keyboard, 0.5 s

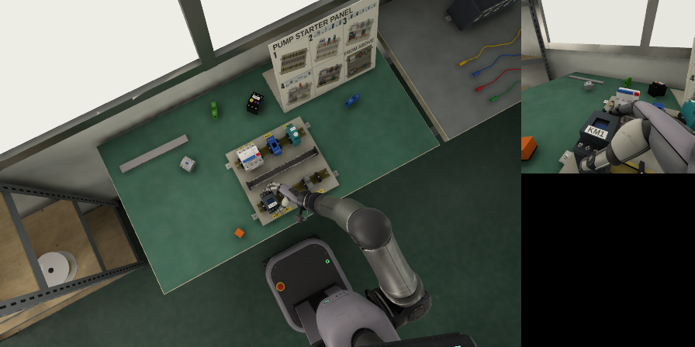R 39 1107 87, -64 69 -33, -47 0 88, 72, tips 13 -2 105, 19 83 106, 5 82 106, -8 37 47. Base. Camera 1204, 0 99 16, 100 0 0

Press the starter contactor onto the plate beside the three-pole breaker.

> f20 x15
